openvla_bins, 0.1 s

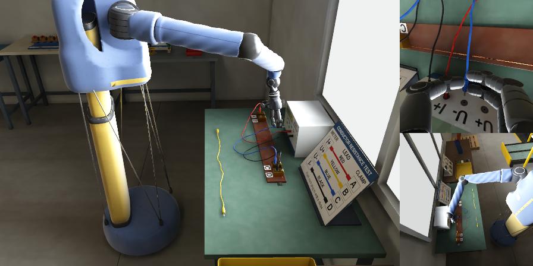R 448 -35 1905, 16 95 25, 0 -26 97, 3, tips 0 -15 159, 15 9 160, -15 12 161. Base. Camera 1066, -3 -85 -52

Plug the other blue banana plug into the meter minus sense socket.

129 128 128 128 129 128 0 128 128 128 128 128 128 128 128 128 128 128 128
